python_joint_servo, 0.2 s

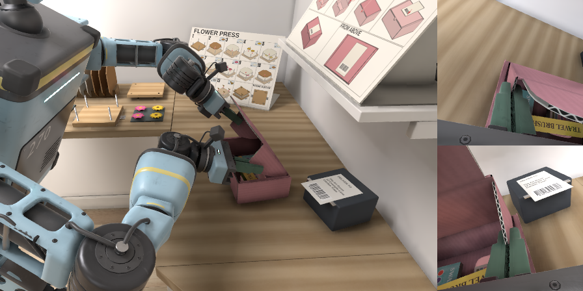R joints 95 25 -89 112 -6 -79 89, 594 -28 94, 94 14 -30, 14 -99 -5, 2. L joints 107 36 -81 122 35 -100 94, 556 156 131, 72 17 -67, 26 -96 4, 2. Torso joints 384. Base. Camera 489 -612 517, 2 85 -53, 100 -1 2
right.servo_j([1.651, 0.429, -1.546, 1.960, -0.102, -1.385, 1.555])
right.gripper.move(0.002)
left.servo_j([1.866, 0.626, -1.422, 2.130, 0.603, -1.751, 1.640])
left.gripper.move(0.002)
torso.move(0.384)
base.move(0.000, 0.000, 0.000)

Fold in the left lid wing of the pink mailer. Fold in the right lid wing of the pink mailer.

right.servo_j([1.612, 0.436, -1.578, 1.944, -0.246, -1.358, 1.602])
right.gripper.move(0.000)
left.servo_j([1.842, 0.608, -1.476, 2.163, 0.475, -1.770, 1.685])
left.gripper.move(0.013)
